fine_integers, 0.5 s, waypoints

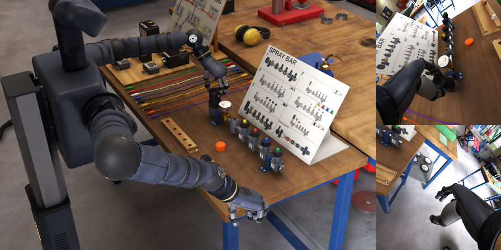R 337 -467 982, 1 1 -100, 98 -18 1, 48, tips 15 15 125, 24 78 125, 6 78 126, -10 40 66, -21 39 59. L 613 206 977, 0 0 -100, -43 90 0, 39, tips 15 -20 124, 24 -74 125, 6 -74 125, -10 -41 57, -22 -41 52. Base. Camera -231 -1348 1985, 35 76 -55, 89 -45 -5
33742,-46696,98163,-24120,-20126,-129,4793,1516,1525,12469,2372,7810,12541,637,7826,12559,-964,4029,6569,-2098,3942,5933,61298,20641,97677,6967,-30630,-74,3885,1479,-2021,12435,2366,-7410,12548,639,-7404,12515,-998,-4127,5711,-2158,-4124,5191,0,0,0

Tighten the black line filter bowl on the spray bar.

33708,-46777,98151,-24117,-20126,-129,4751,1494,1570,12490,2360,7743,12539,635,7831,12555,-971,4049,6571,-2074,3937,5935,61314,20606,97585,-8366,-30290,-87,2453,1488,-3030,12224,2316,-6862,12401,637,-6919,12372,-1018,-4143,5696,-2131,-4159,5155,-2,-1,3
